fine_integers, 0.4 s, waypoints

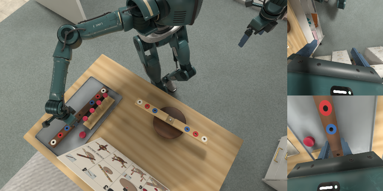R 171 -737 32, 1 -1 -100, -95 -30 -1, 36. L 398 123 312, 0 0 -100, 0 100 0, 110. Base. Camera 606 -571 965, -34 21 -91, 56 83 -2
17124,-73659,3178,-25317,18594,-217,3556,39805,12318,31191,-18,31415,-1,11000,0,0,0

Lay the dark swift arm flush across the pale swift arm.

17844,-71957,13179,-25354,18416,-118,2557,39793,12351,31194,-19,31412,-9,11000,-4,17,1
